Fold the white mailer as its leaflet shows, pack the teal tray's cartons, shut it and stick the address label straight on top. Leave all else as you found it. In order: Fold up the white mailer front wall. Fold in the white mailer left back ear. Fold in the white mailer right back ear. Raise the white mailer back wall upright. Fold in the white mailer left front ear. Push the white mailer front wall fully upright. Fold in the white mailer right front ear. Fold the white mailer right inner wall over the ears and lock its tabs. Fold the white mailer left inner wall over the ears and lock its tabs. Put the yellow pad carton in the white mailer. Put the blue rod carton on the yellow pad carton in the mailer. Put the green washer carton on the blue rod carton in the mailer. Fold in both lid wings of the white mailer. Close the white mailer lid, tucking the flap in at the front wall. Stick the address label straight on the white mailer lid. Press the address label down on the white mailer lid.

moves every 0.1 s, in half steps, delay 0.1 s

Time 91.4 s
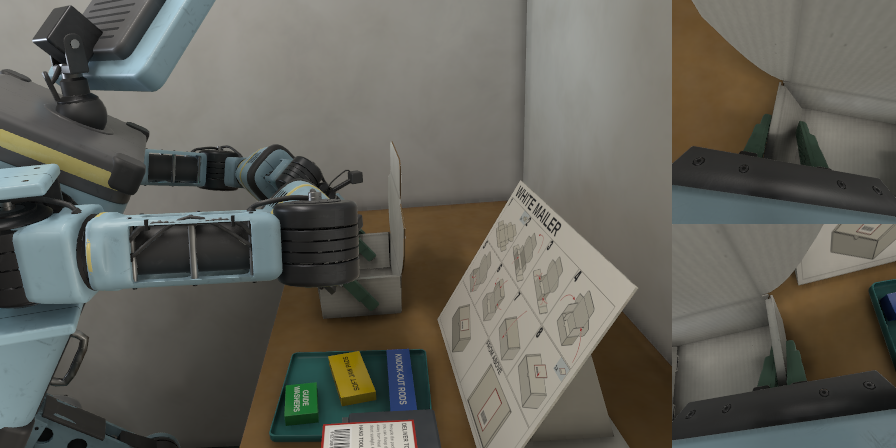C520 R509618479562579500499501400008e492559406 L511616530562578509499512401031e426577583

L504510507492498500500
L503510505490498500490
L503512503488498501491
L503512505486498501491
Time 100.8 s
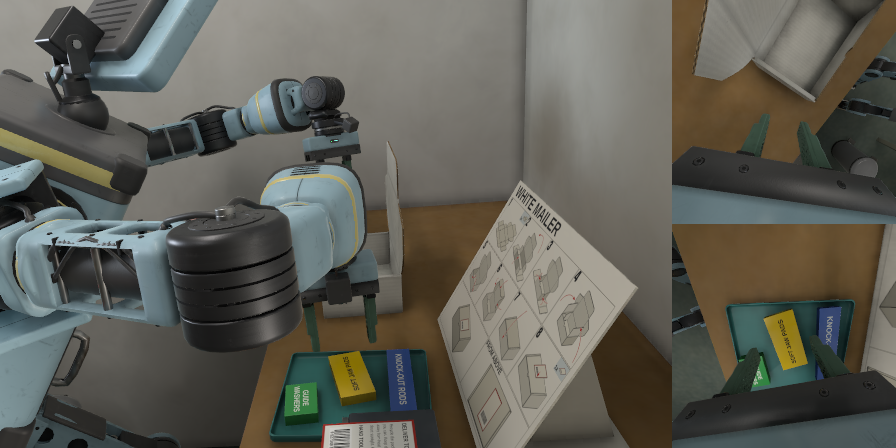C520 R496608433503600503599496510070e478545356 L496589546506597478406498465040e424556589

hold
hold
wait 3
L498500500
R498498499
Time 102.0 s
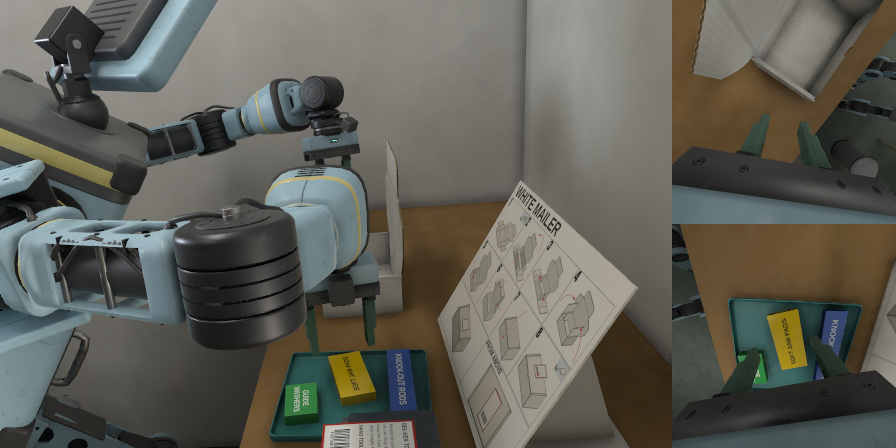C520 R495610432501600500598499519070e479546357 L496589546506597478406498465040e424556589

R510544500
R508542498
R504528499
R500524500
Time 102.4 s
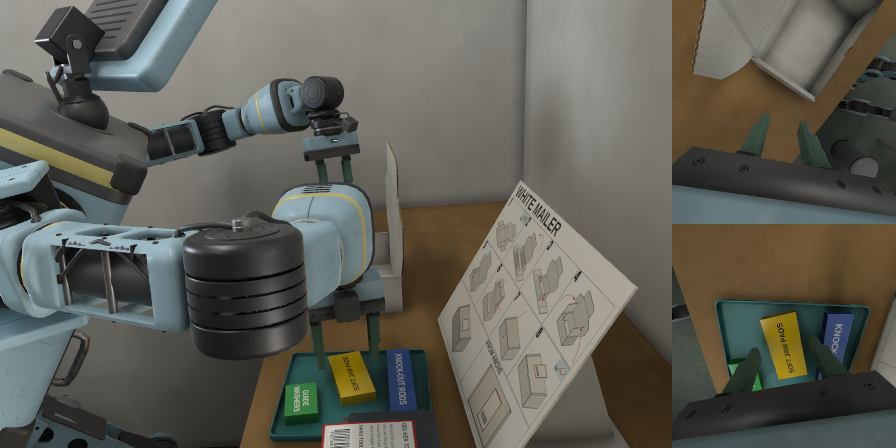C520 R497616432500600500598500518067e480549358 L496589546506597478406498465040e424556589

R498522500
R500514500
hold
hold
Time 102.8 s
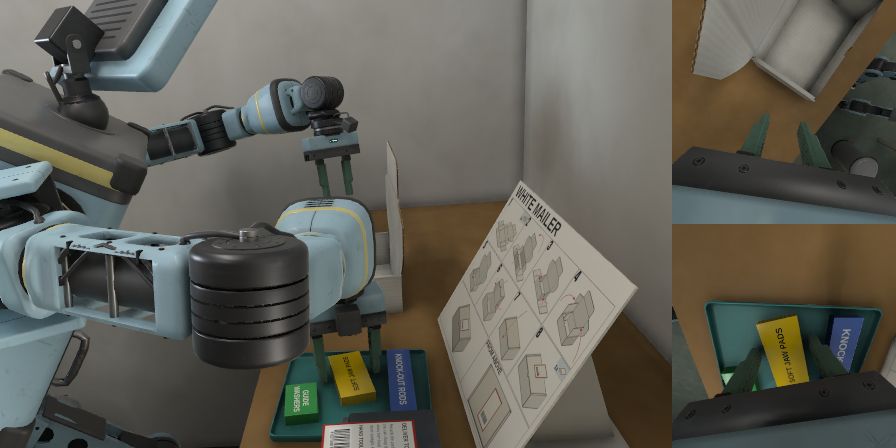C520 R497621432501600500598499518067e480551358 L496589546506597478406498465040e424556589

R498500500500500500497
hold
R500500500500500500497
hold
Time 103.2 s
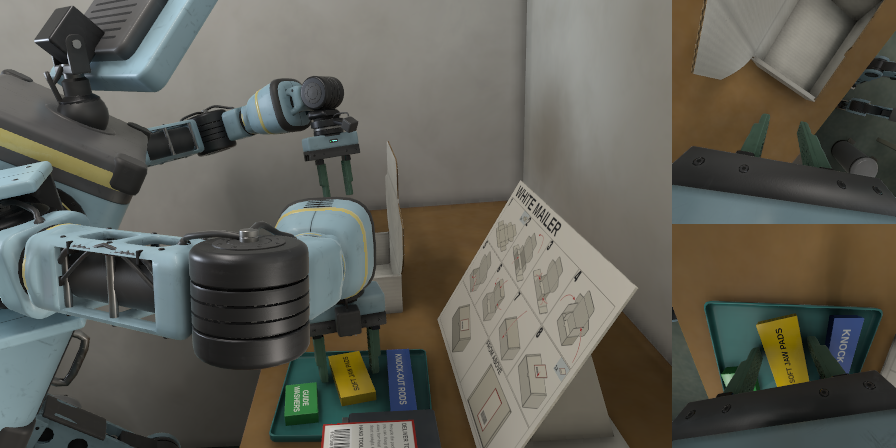C520 R497621432501600500598499518064e480551358 L496589546506597478406498465040e424556589

R500498500500500500497
hold
R500500500500500500497
hold
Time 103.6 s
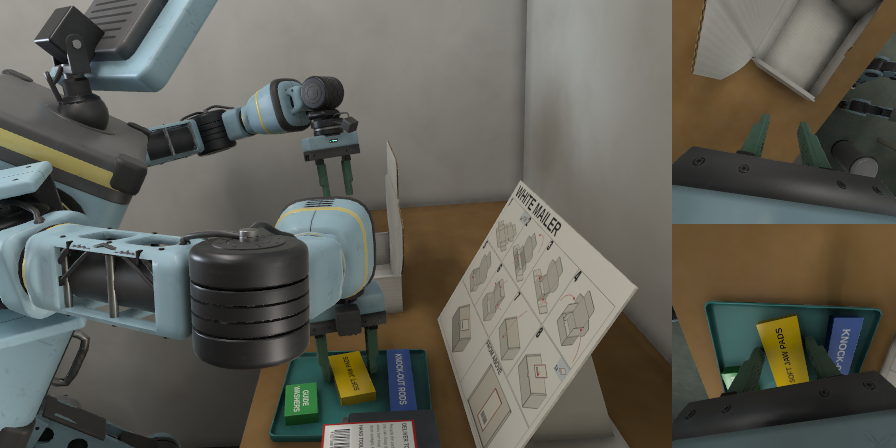C520 R497621432501600500598499518058e480551358 L496589546506597478406498465040e424556589

R500500500500500500497
R500500500
R500500500500500500497
hold
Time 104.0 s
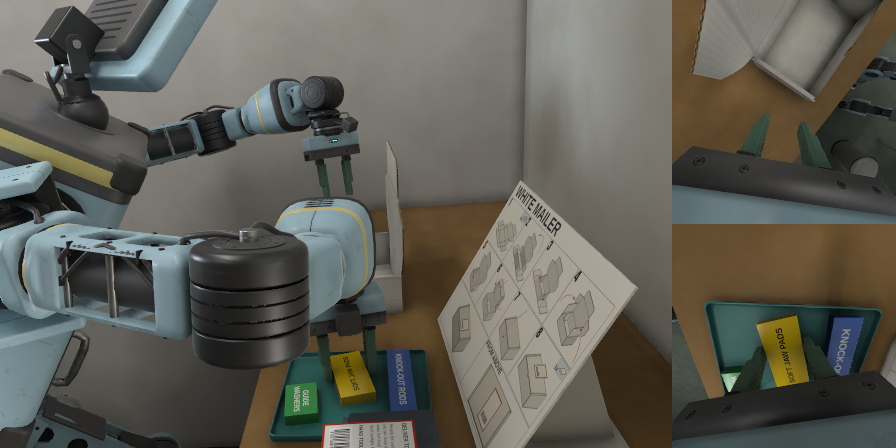C520 R497621432501600500598499518052e480551358 L496589546506597478406498465040e424556589

R500500500500500500497
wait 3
R500476502e501482504
R502454508500502500500
R502442524500504500500
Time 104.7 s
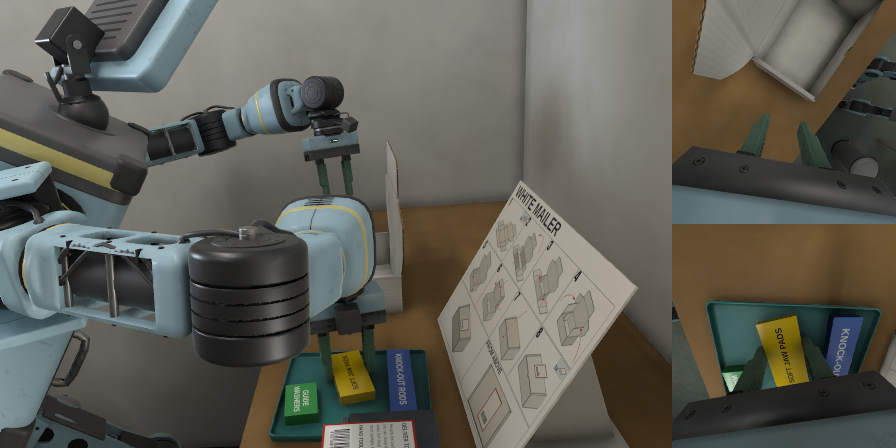C520 R497620432500600500598500518048e480550358 L496589546506597478406498465040e424556589

R505440544500504500500
R508450564498504500500
R509460578498506500500
R510468588500506500500e530478585
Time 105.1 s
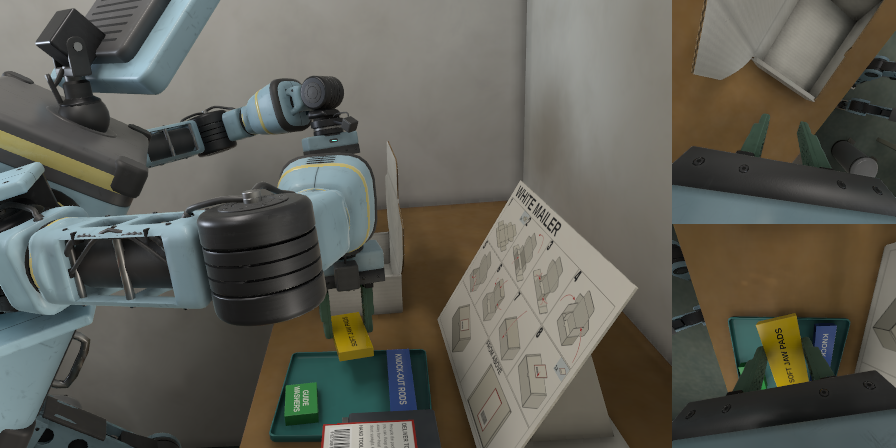C520 R498607442500600500599500515048e484544366 L496589546506597478406498465040e424556589

R509474595502506500500e525476593
R506482598502506500500
R503490596500506500500
R502492598500506498500
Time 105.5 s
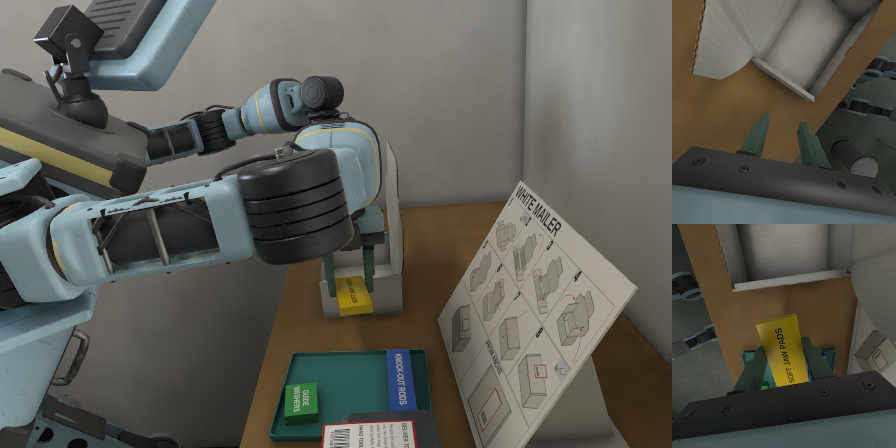C520 R500601462500600500600500510048e489540386 L496589546506597478406498465040e424556589

R498498599500506498500
R498500599500506500500e498500599
R498500599502504500500e492500599
R500498599501504498500e485500598
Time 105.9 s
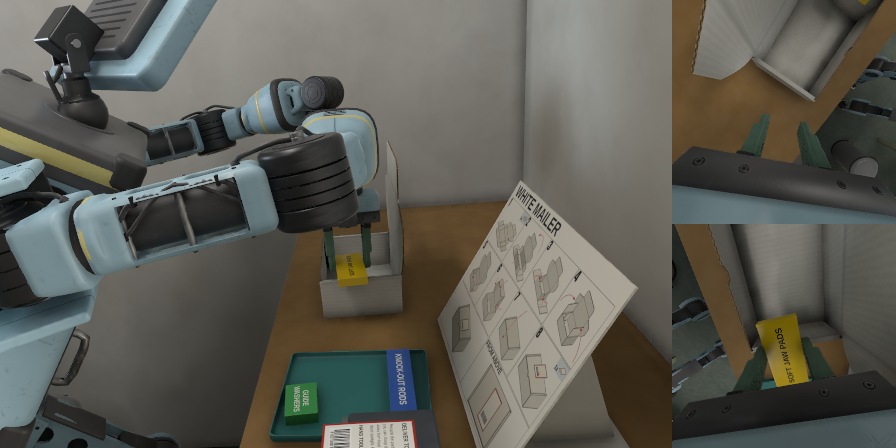C520 R500600484500600499600500505048e491540408 L496589546506597478406498465040e424555589

R499502595500506500500e478506594
R500510584500506500500
R500524564
R500544535501502498500
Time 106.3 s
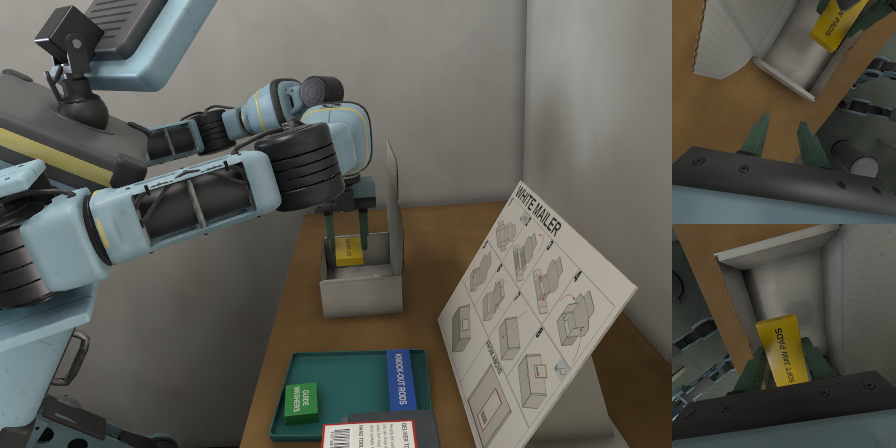C520 R500601505500600499600500501048e486542429 L496589546506597478406498465040e424556589

R502560510
R502566500
R500564500e500530502
R500550500e500524500
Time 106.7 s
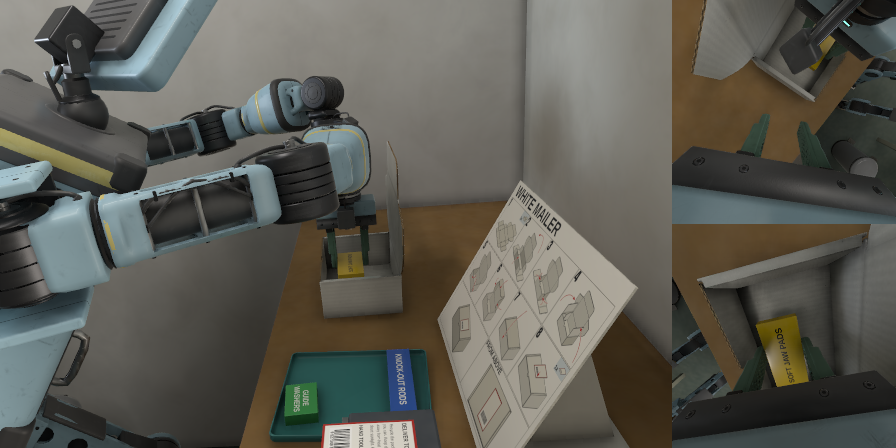C520 R500613509501600500600499500048e485549434 L496589546506597478406498465040e424556589

R500530500e500516498
R500512498e500506500
hold
R500500500
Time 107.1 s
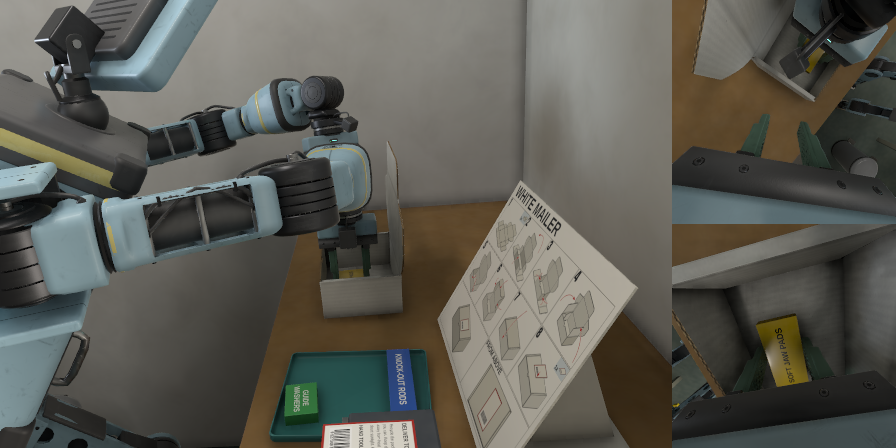C520 R500621509501600500600499500048e485553435 L496589546506597478406498465040e424556589

hold
R500500500500500500490
R500500500500500500490
R500500500500500500490
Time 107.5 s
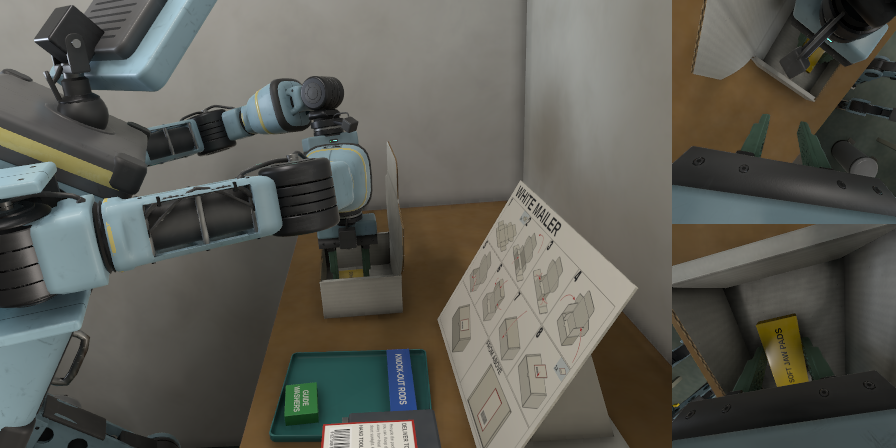C520 R500621509501600500600499500048e485553435 L496589546506597478406498465040e424556589

hold
R500498500500500500514
R500488500
R500472500
R500450500
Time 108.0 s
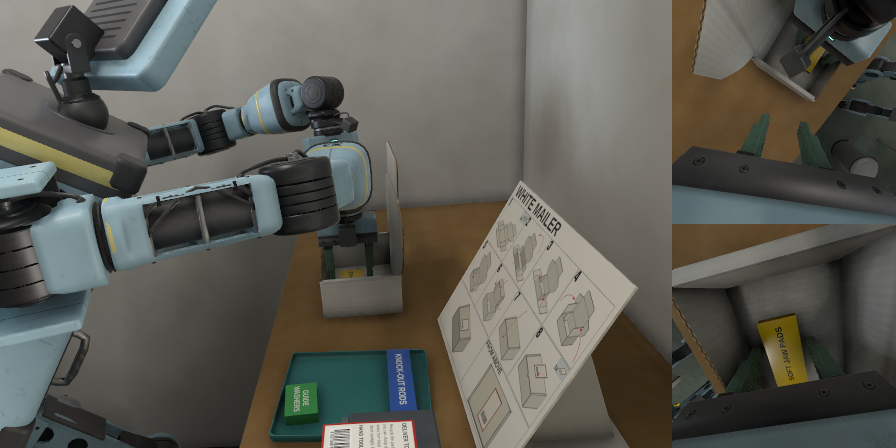C520 R500619509501600500600499500061e485553435 L496589546506597478406498465040e424556589

R500428498e500456498
R500422492
R501430479500500500497
R500460444
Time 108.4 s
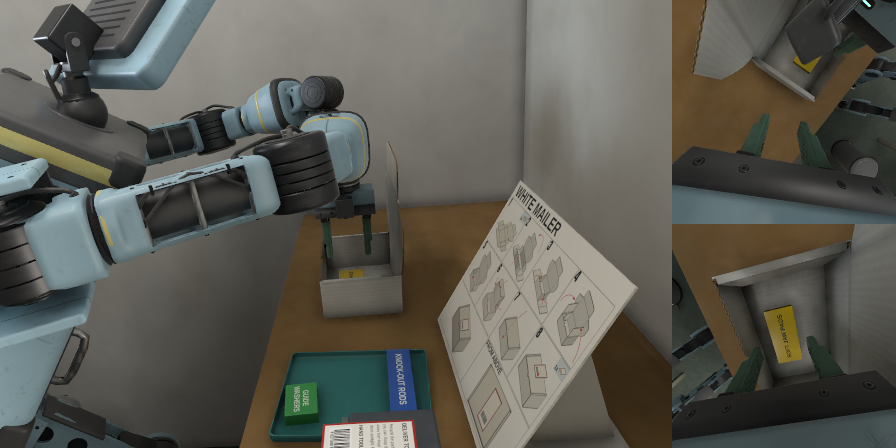C520 R500605509501600500600499500061e485545433 L496589546506597478406498465040e424555589

R501486411498502500495
R502500394e525488395
R502502392500502502500e516490389
R500504393e509496388
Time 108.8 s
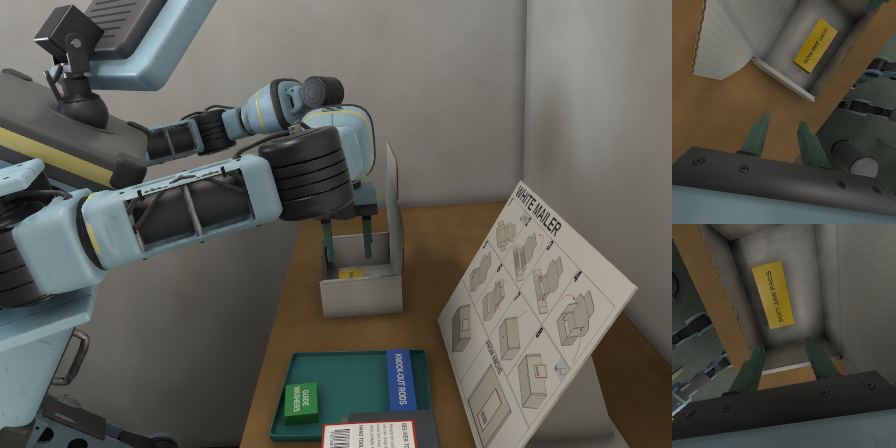C520 R500600489501600500600499499056e490541416 L496589546506597478406498465040e424556589

R502502392500502500496e501494397
R502502392498502500500
R500502393499502502500
R502502392
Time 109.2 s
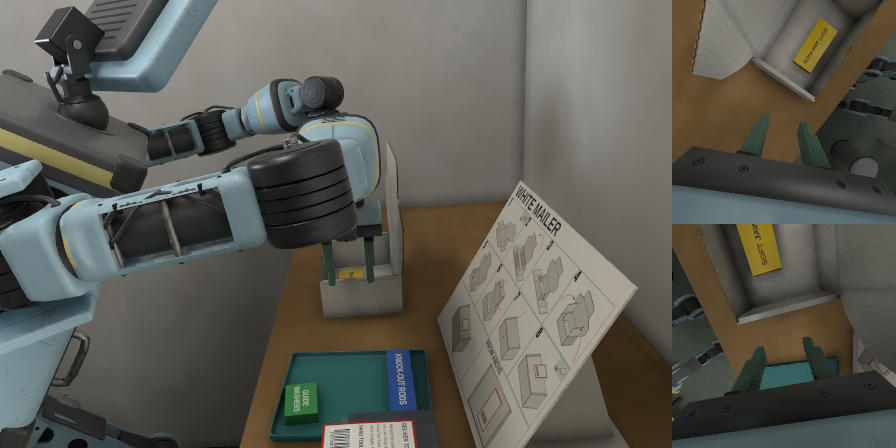C520 R500601468501600500600499498052e490540392 L496589546506597478406498465040e424556589

R506504393500502500496e473504402
R516508399e469504411
R528510404498502500500e467508418
R544514411e471516433
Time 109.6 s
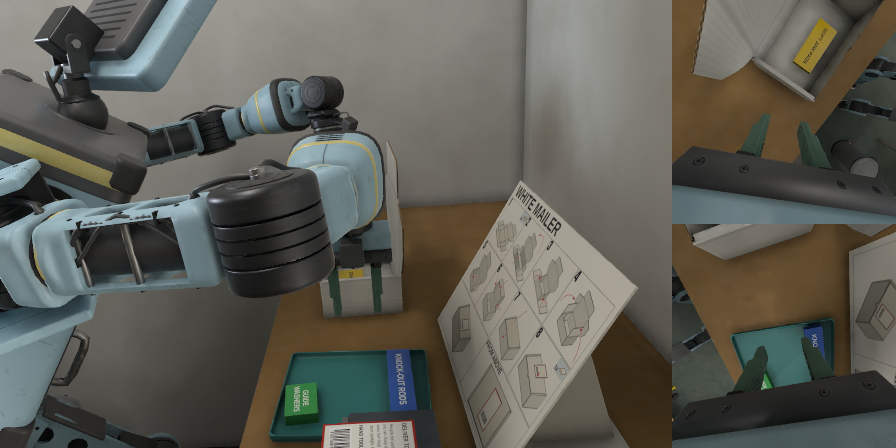C520 R502602442501600501600499497048e484541369 L496589546506597478406498465040e424556589

R553520415498502500500e471516443
R547530433500502500500
R534536454500502500500
R519524477
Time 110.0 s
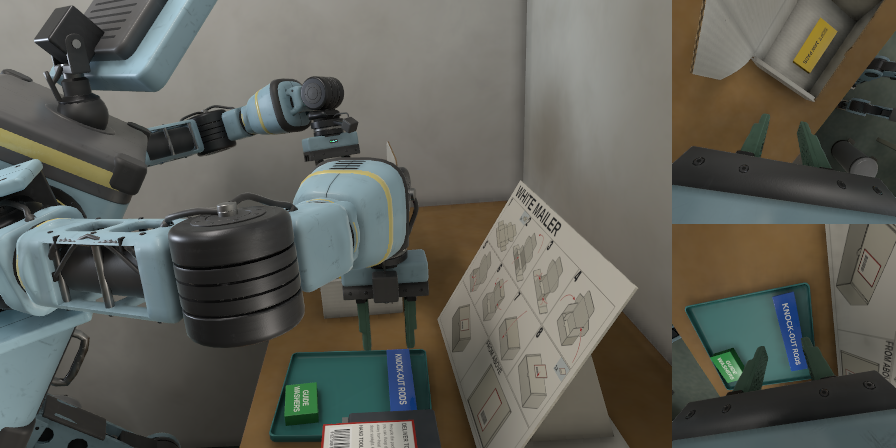C520 R512606426500600500600500496048e478545357 L496589546506597478406498465040e424556589

hold
hold
hold
hold
R502522500500500500503
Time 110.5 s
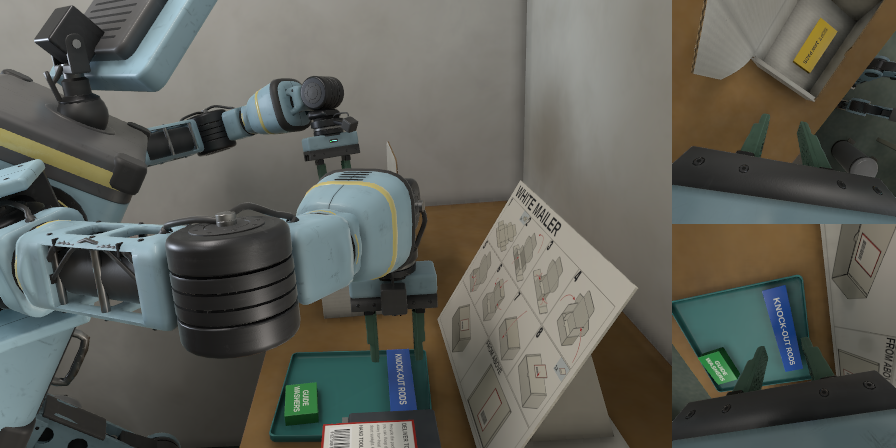C520 R514609423501600500600499495048e478546356 L496589546506597478406498465040e424556589

R502542500
R500534500
hold
hold
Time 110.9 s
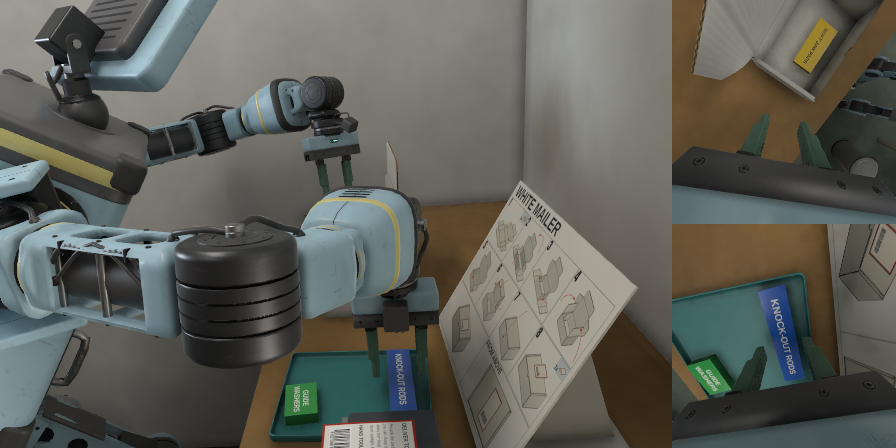C520 R514616423501600500600499495051e478549356 L496589546506597478406498465040e424556589

hold
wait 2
R500502500
R500506500
R500510500
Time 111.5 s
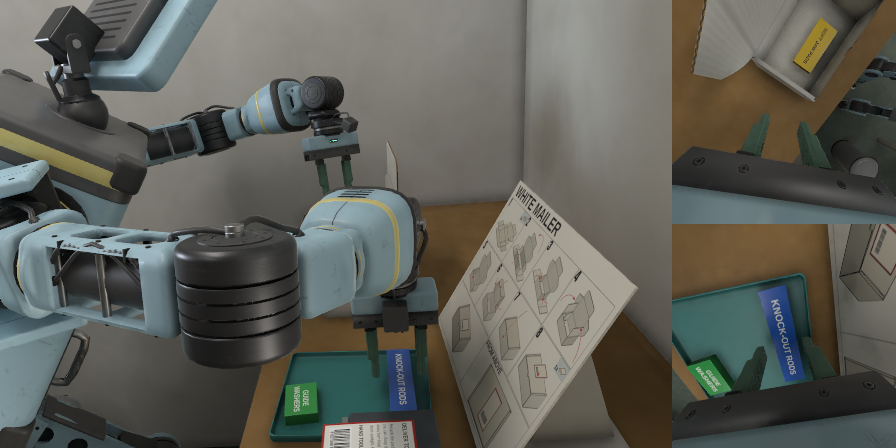C520 R514616423501600500600499495051e478549356 L496589546506597478406498465040e424556589

R500510500
R500508500
R500508500
R500510500
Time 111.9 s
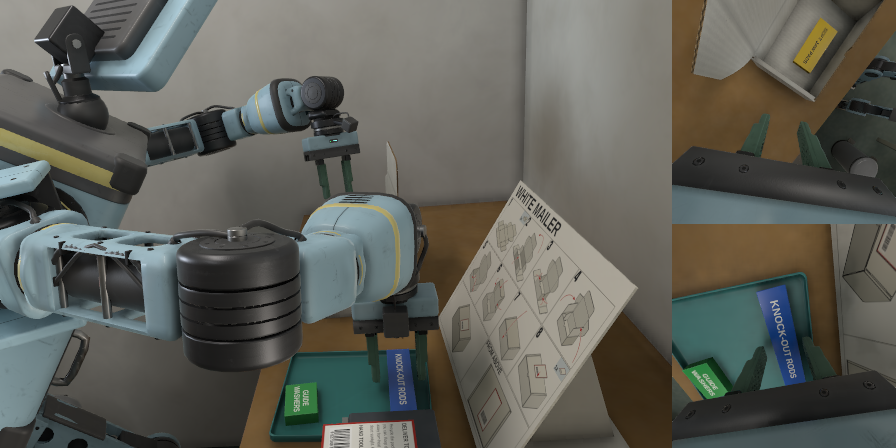C520 R514618423501600500600499495051e478550356 L496589546506597478406498465040e424556589

R500510500
R500510500
R500510500
R500506500
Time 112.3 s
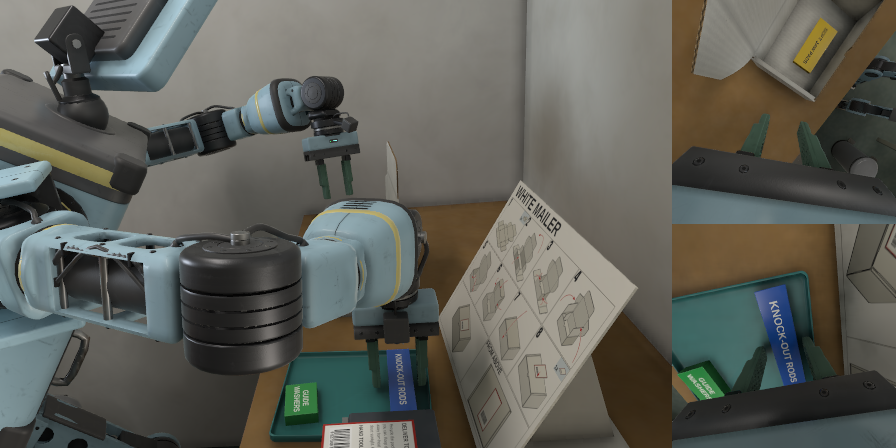C520 R514620423501600500600499495051e479551356 L496589546506597478406498465040e424556589

R500502500
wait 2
R500500500500500500497
hold
R500500500500500500497
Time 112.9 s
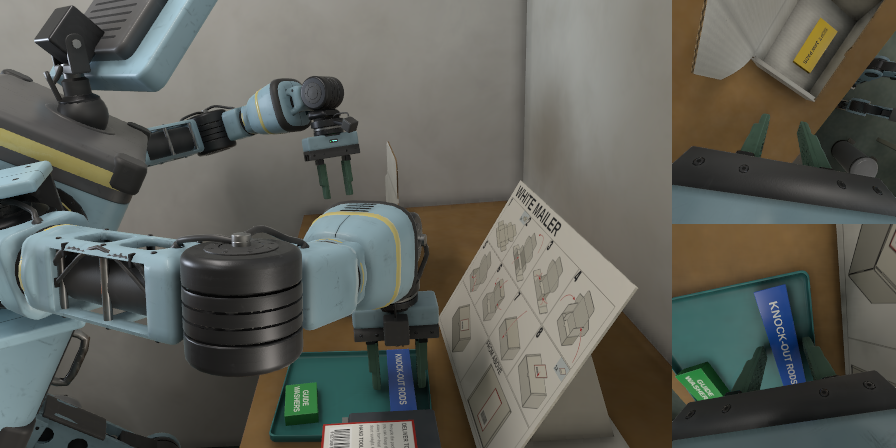C520 R514621423501600500600499495051e479551356 L496589546506597478406498465040e424556589

hold
R500500500500500500497
hold
R500500500500500500497
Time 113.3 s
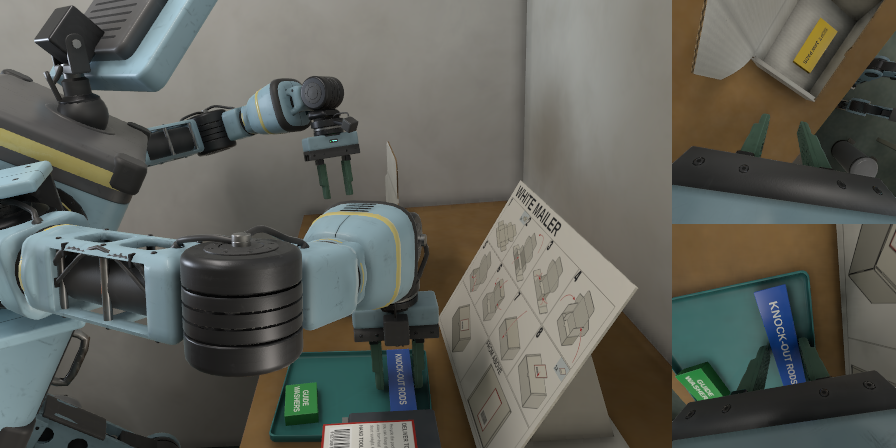C520 R514621423501600500600499495042e479551356 L496589546506597478406498465040e424556589

hold
R500500500500500500497
hold
R500500500500500500497
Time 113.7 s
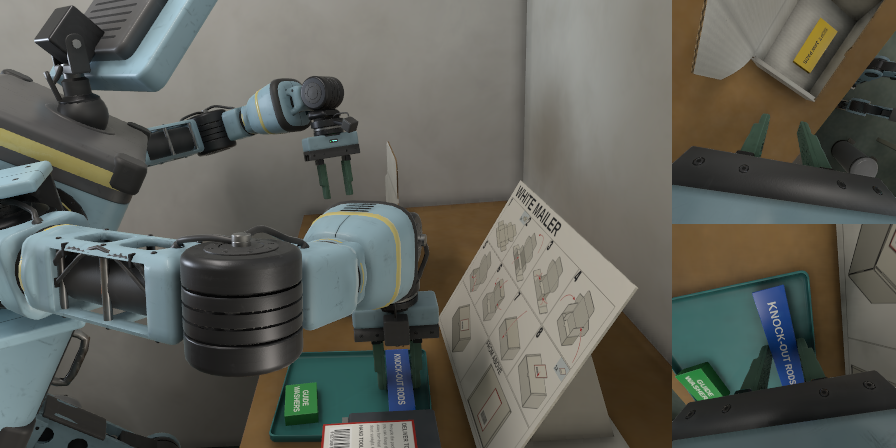C520 R514621423501600500600499495036e479551356 L496589546506597478406498465040e424556589

hold
R500500500500500500497
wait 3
R499476502e500486502
R495450505e498472499
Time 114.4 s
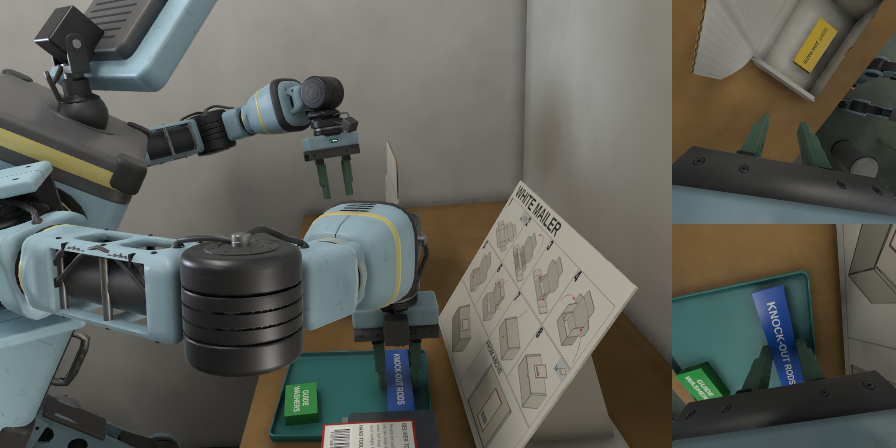C520 R514621423501600500600499495034e479551356 L496589546506597478406498465040e424556589

R484438518
R471438532
R459446551500498500500
R455456567
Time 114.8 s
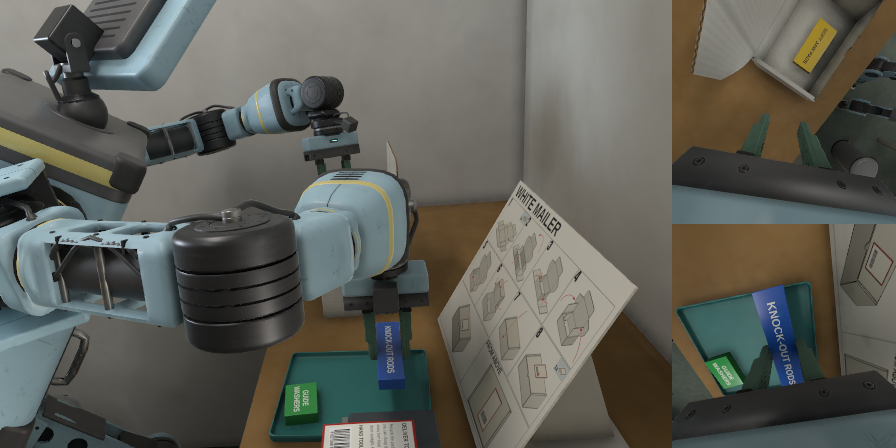C520 R512610426501600500600499495034e479546357 L496589546506597478406498465040e424555589

R458466579500498500500e527476557
R464476585e529478567
R478486592500498500500e531486581
R489496597e529490592
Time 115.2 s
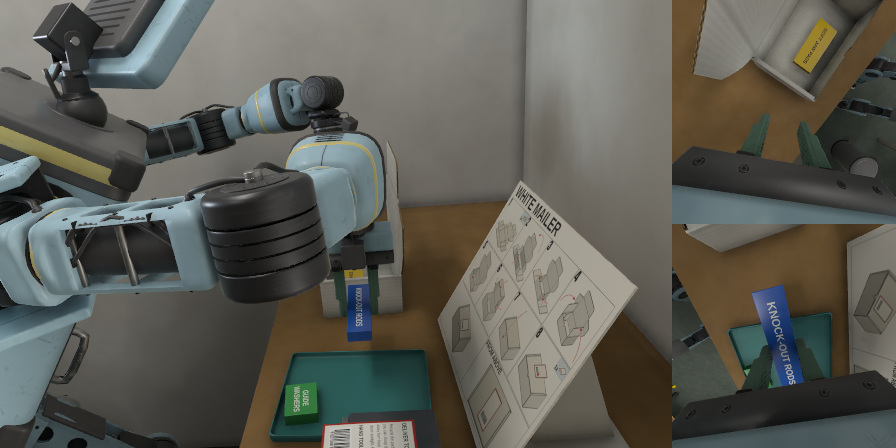C520 R502601442501600500600499496034e484541369 L496589546506597478406498465040e424555589

R496498600500498502500e524492597
R499496601
R499500601500498500500
R499500601
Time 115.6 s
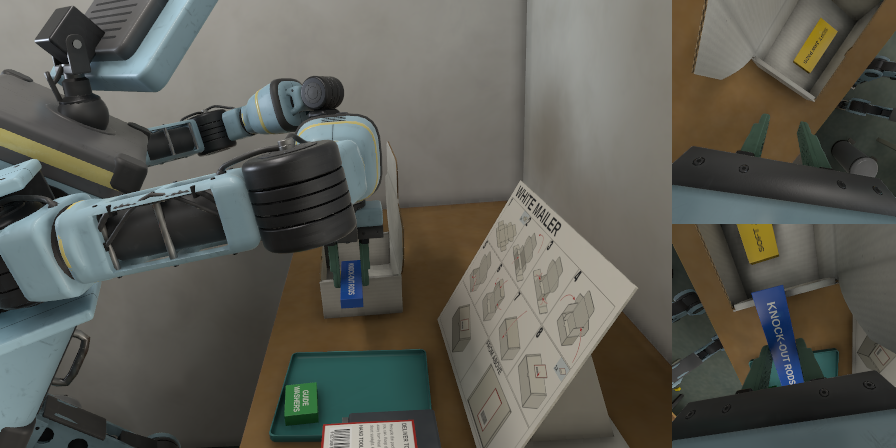C520 R500600463500600500600500498034e490539390 L496589546506597478406498465040e424556589

R499500603502498500500e500504599
R500500601502498500500e492500599
R500500601501498498500e486502600
R499502597500498498500e479512598
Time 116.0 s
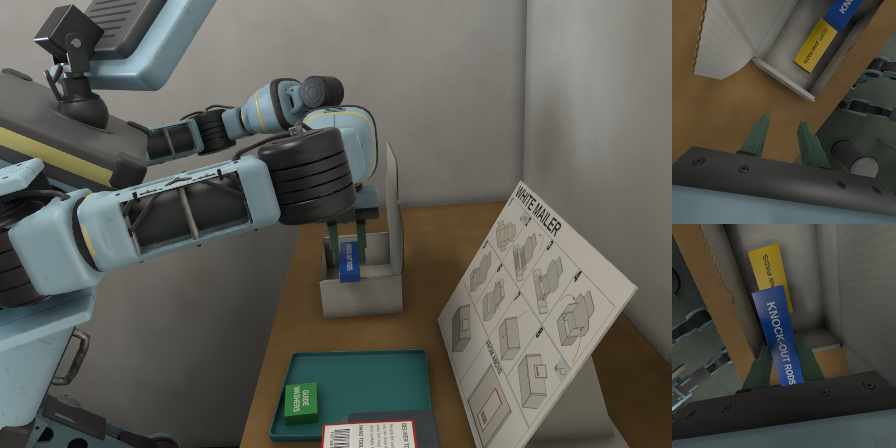C520 R500600489500600500600500499034e490540413 L496589546506597478406498465040e424555589

R500520572500498500500e482518575
R500540543
R502556516
R501560504
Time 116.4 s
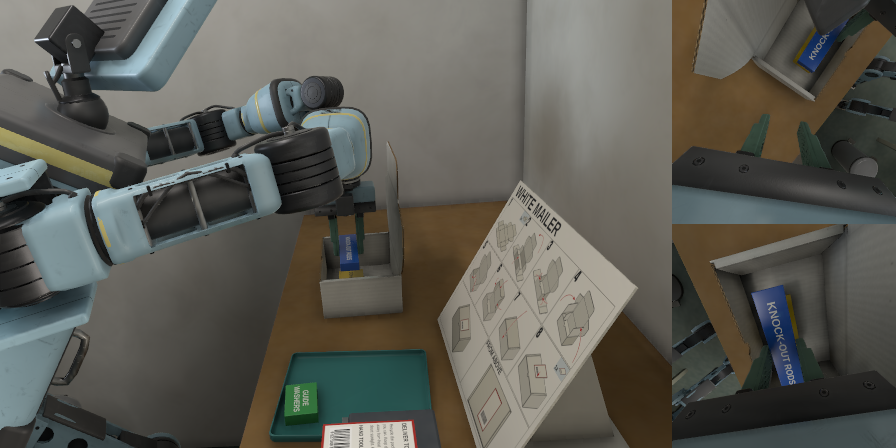C520 R500605505500600499600500500034e486544430 L496589546506597478406498465040e424556589

R500550500
R500534500
R500516498
hold
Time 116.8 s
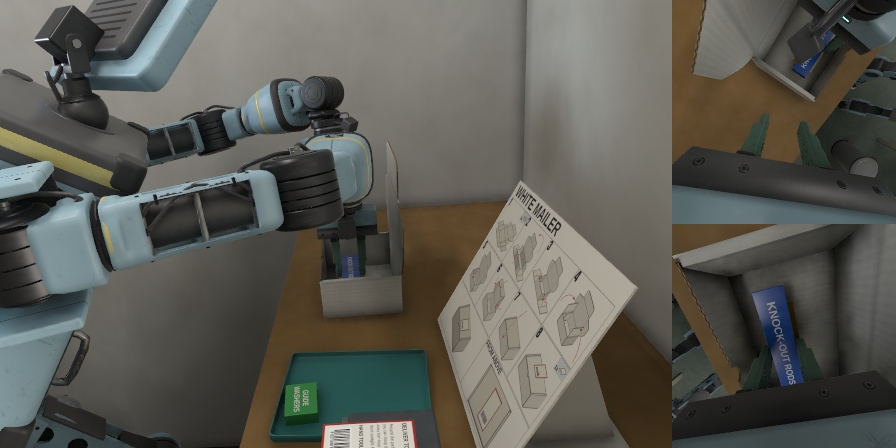C520 R500615506500600500600500500034e487550431 L496589546506597478406498465040e424556589

hold
hold
R500498500500500500494
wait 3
R500498502500500500515
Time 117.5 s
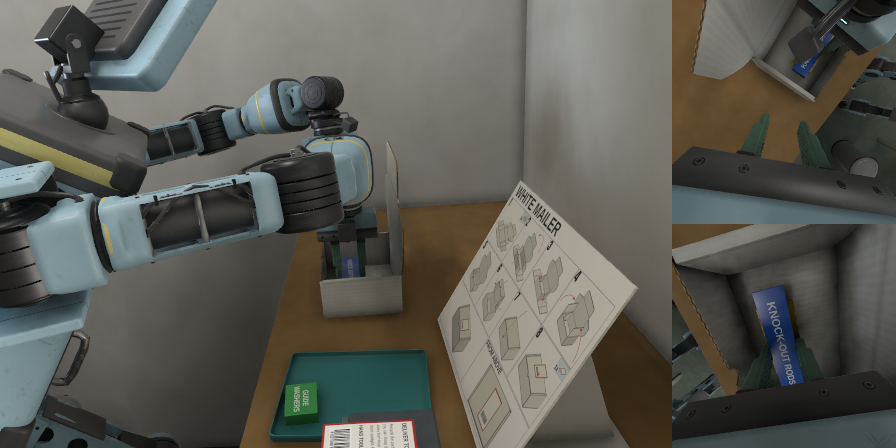C520 R500616506500600500600500500033e487551431 L496589546506597478406498465040e424556589

R500488502
R500472500
R500448498e500468498
R501432496500502500505e498454492
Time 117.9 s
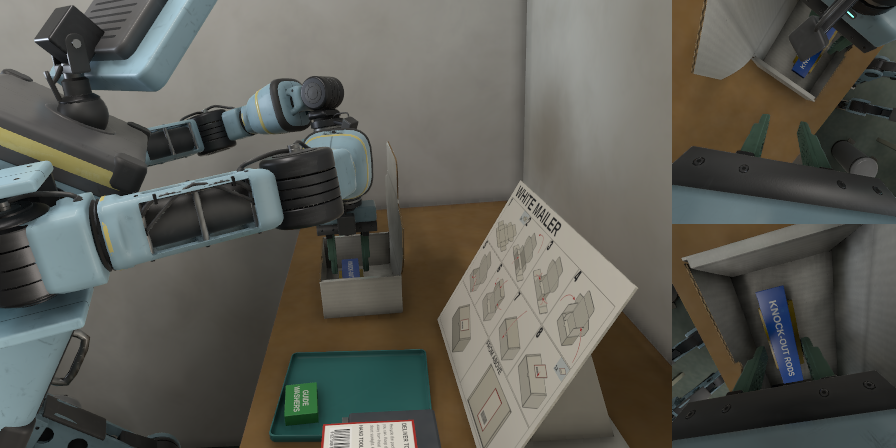C520 R500611506500600500600500500048e487549431 L496589546506597478406498465040e424556589

R500440475500510500500
R500462452500520500508
R501486432500528500500
R500498419500534500508
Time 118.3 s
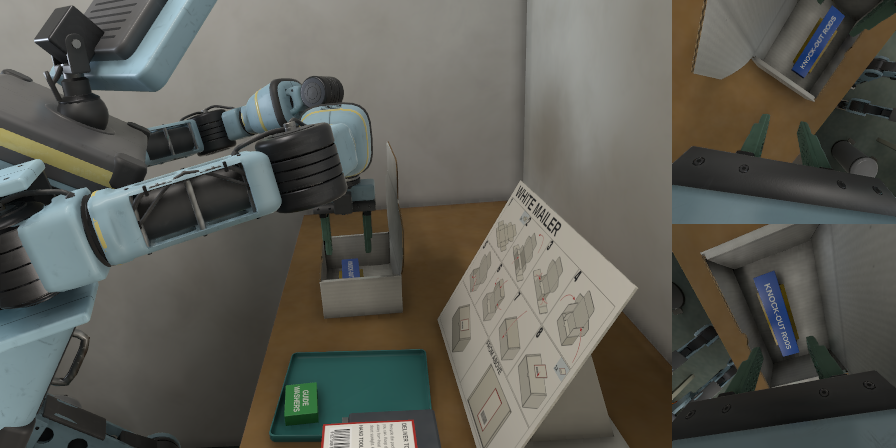C520 R500600499501600500599499490061e488541424 L496589546506597478406498465040e424556589

R501502415500538500500
R502502417500538500507e506488418
R500504416500536500500e503490421
R497504414498538500505e499492420
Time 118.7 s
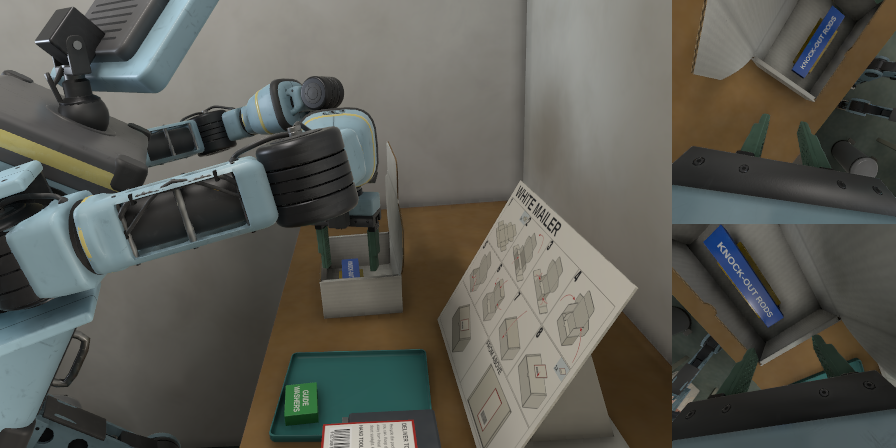C520 R500601480501600500592499462076e491539406 L496589546506597478406498465040e424556589

R494502417500538500500
R486506419500536502500
R478506421500536502500
R472506422498536500500
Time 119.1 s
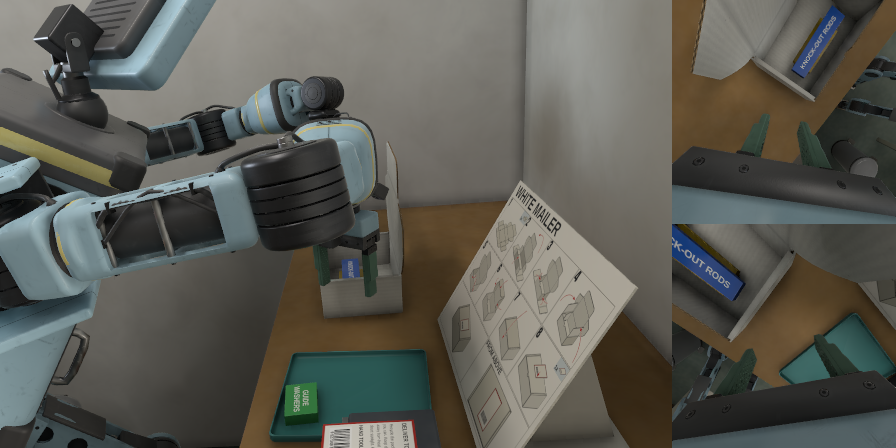C520 R498602461501600501578500437081e489538387 L496589546506597478406498465040e424555589

R470506421498538500500e477494423
R468506421500538500500
R466506422500536500500
R467506424500536500500
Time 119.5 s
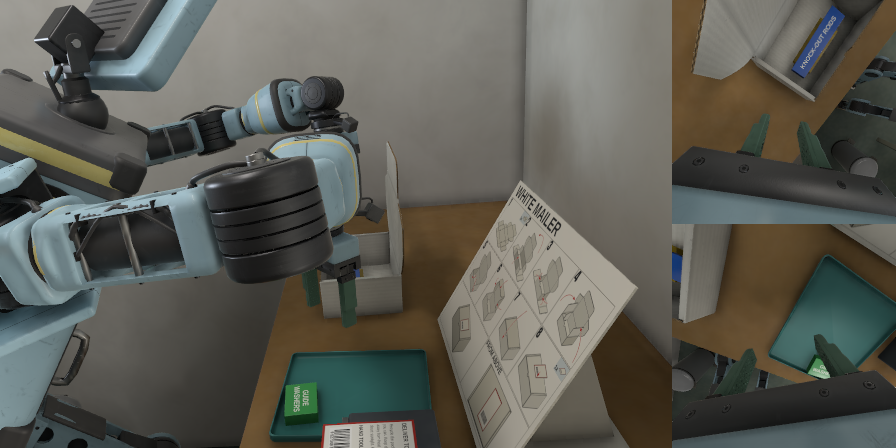C520 R491603444501600501557500418081e484538370 L496589546506597478406498465040e424556589

R468506423498536500500
R468508421498536500500
R466508422500536500500
R469508427500538500500
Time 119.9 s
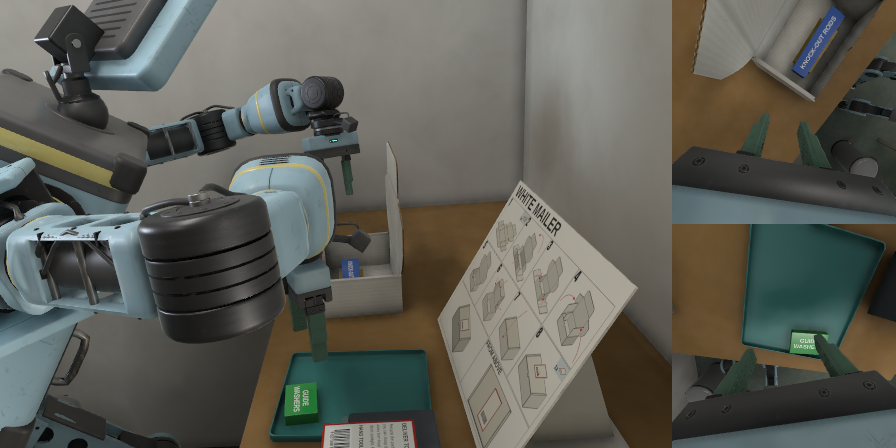C520 R483605426501600500531500405081e475541353 L496589546506597478406498465040e424556589

R476518446500538502500e457514453
R485528465499534502500e471510468
R494522483498520500500
hold
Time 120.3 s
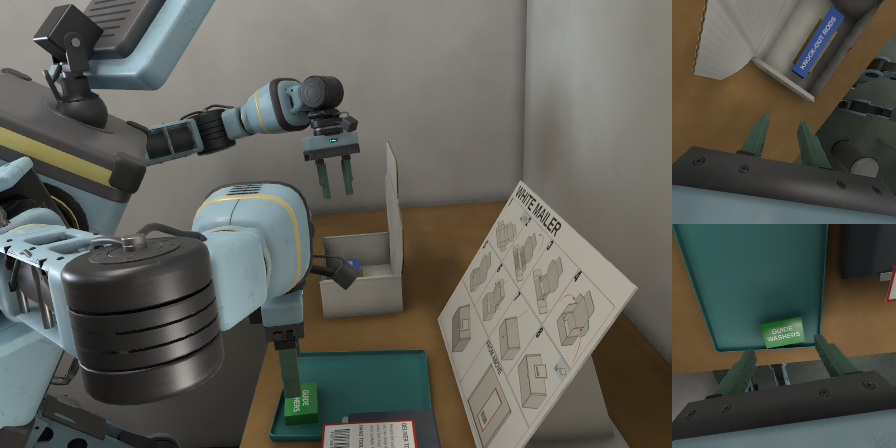C520 R479609416500600500507500400081e465544341 L496589546507597478406499465040e424555589

R500498500
R500500500500500500500
R500504500500500500504
R505526503
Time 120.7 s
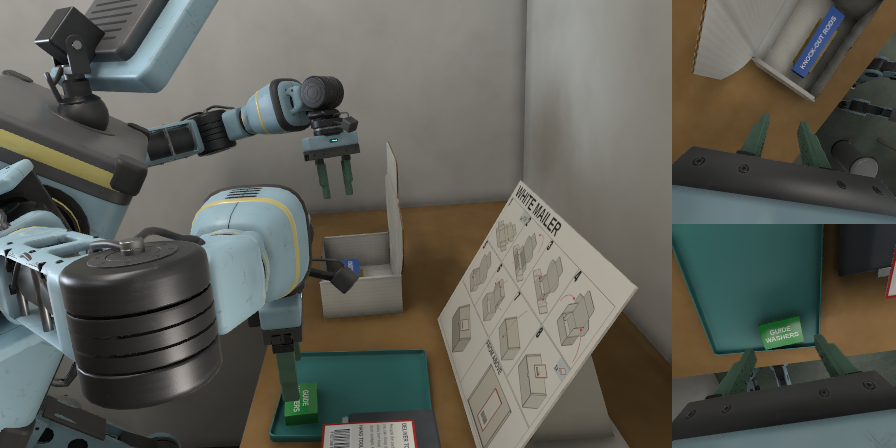C520 R478610416501600500504500400081e465545341 L496589546506597478406498465040e424556589

R509544504
R507540504
R502528501
R500522500
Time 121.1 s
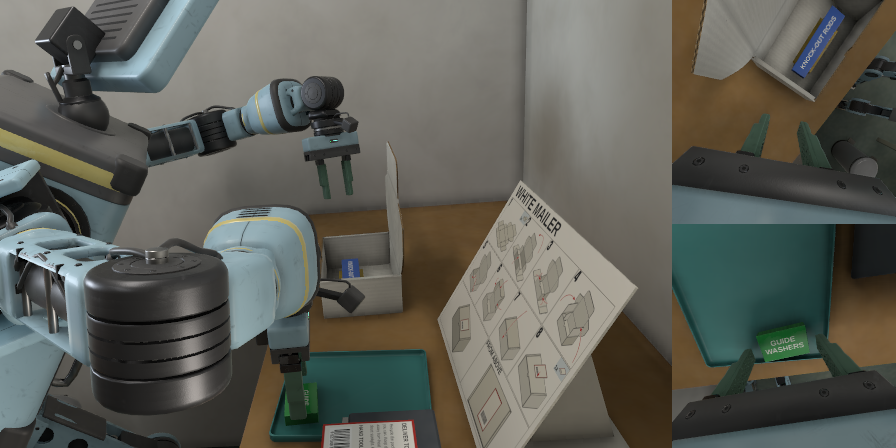C520 R480617416501600500504500400085e467548342 L496589546506597478406498465040e424556589

R500520500
R500512500
R500504500
hold
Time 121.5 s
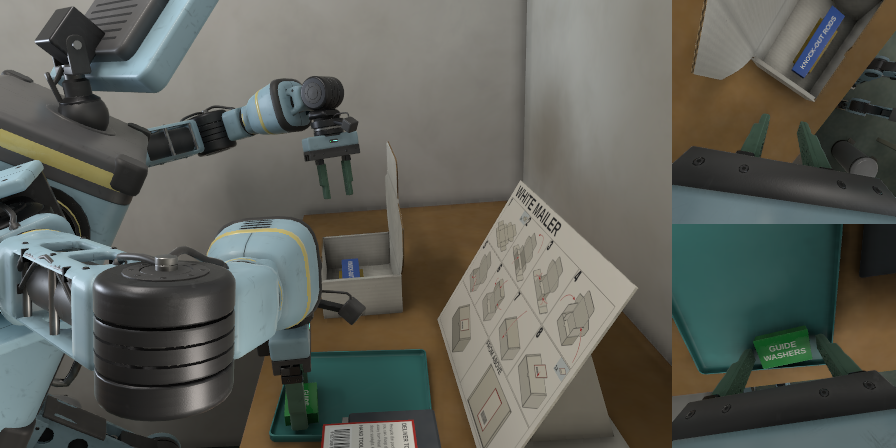C520 R480621416501600500504500400085e467549342 L496589546506597478406498465040e424556589

R500500500500500500497
R500500500
R500500500500500500497
hold
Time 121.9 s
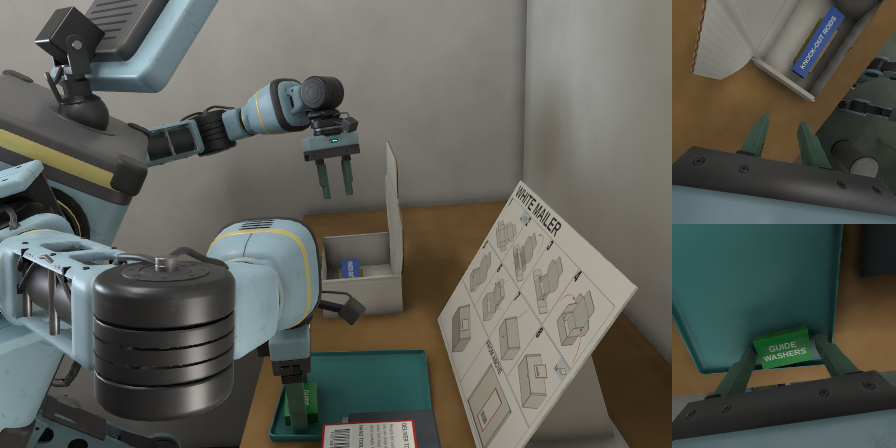C520 R480621416501600500504500400079e467549342 L496589546506597478406498465040e424556589

R500500500500500500497
hold
R500500500500500500497
hold
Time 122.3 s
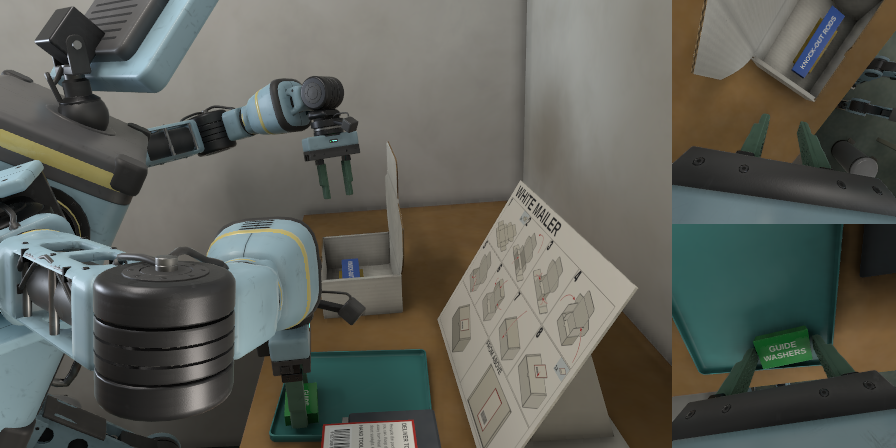C520 R480621416501600500504500400073e467549342 L496589546506597478406498465040e424556589

R500500500500500500497
hold
R500500500500500500497
hold
